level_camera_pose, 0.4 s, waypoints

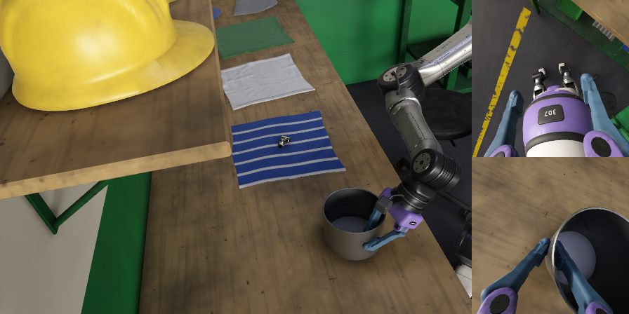R 167 751 533, -61 77 -17, -27 0 96, 2. L 576 509 588, 0 100 0, -77 0 63, 100. Camera 812, -11 65 75, 99 16 0
R542688383439577483473500596002 L644627397500600500423500563100

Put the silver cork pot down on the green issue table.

R542688383439577483473500596059
